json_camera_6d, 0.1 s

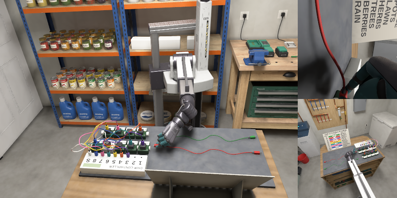R 47 230 1260, -74 50 45, -15 53 -84, 0, tips 16 42 121, 16 63 122, 7 35 81, -8 28 67, -17 30 58. Base. Camera 925, -7 -84 -54
{"arm": {"position": [0.047, 0.230, 1.260], "rotation": [0.656, 0.685, 0.317, -0.146, 0.528, -0.837], "gripper": 0.000, "thumb": [0.016, 0.042, 0.121], "index": [0.016, 0.063, 0.122], "middle": [0.007, 0.035, 0.081], "ring": [-0.008, 0.028, 0.067], "little": [-0.017, 0.030, 0.058]}, "base": [0.000, 0.000, 0.000]}

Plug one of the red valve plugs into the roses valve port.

{"arm": {"position": [0.043, 0.202, 1.243], "rotation": [0.723, 0.660, 0.204, -0.205, 0.486, -0.849], "gripper": 0.000, "thumb": [0.021, 0.077, 0.100], "index": [0.022, 0.029, 0.107], "middle": [0.007, 0.034, 0.077], "ring": [-0.008, 0.028, 0.064], "little": [-0.017, 0.031, 0.057]}, "base": [0.000, 0.000, 0.000]}
